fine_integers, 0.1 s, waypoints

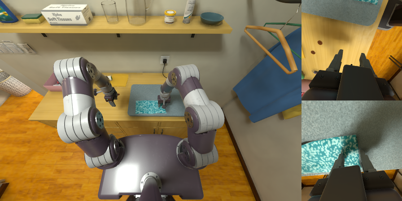R 440 -100 931, 1 1 -100, 7 -100 -1, 51. L 425 283 1011, 0 1 -100, -100 0 0, 54. Base. Head 0 57. Camera 13 1 1674, 54 0 -84, 0 -100 0
44008,-9966,93107,-31326,-1102,-83,5080,42471,28318,101099,-22148,22220,66,5407,0,0,0,14,10000

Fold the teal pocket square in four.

43906,-9948,92926,-31329,-1101,-100,5080,42445,28337,101105,-22146,22219,68,5407,-71,-103,1,26,9969
